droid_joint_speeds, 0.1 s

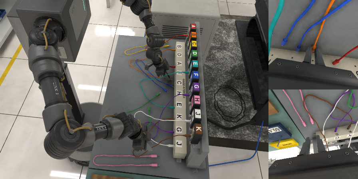R joints 73 68 -108 109 -32 -33 116, 507 -435 137, 50 0 -87, 0 100 0, 22. L joints 59 15 -100 74 -36 -43 122, 593 87 17, 49 -8 -87, 16 99 0, 12. Torso joints 929. Base. Camera 473 -879 1178, -6 59 -81, 99 11 1

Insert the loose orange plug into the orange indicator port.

[0.00, 0.00, 0.00, 0.00, 0.00, 0.00, 0.00, 0.80, 0.00, 0.00, 0.00, 0.00, 0.00, 0.00, 0.00, 1.00, 0.000, 0.000, 0.000, 0.00]
